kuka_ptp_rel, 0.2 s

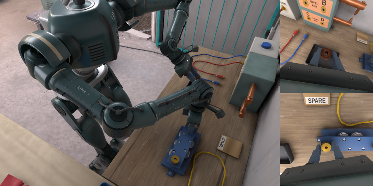R joints 75 8 -85 69 75 -88 -132, 511 2 66, 0 0 -100, 23 -97 0, 36. L joints 86 58 -113 135 -156 80 102, 439 234 109, 69 14 -71, 19 -98 -1, 35. Torso joints 373. Base. Camera 596 -517 768, -37 59 -72, 86 52 -2

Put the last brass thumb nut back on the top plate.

R: PTP_REL {A1 0.00, A2 0.00, A3 -0.03, A4 0.01, A5 -0.02, A6 0.03, A7 -1.53}
L: PTP_REL {A1 -0.04, A2 -0.01, A3 -0.02, A4 -0.01, A5 -0.05, A6 -0.01, A7 0.03}
L: GRIP(0.0)
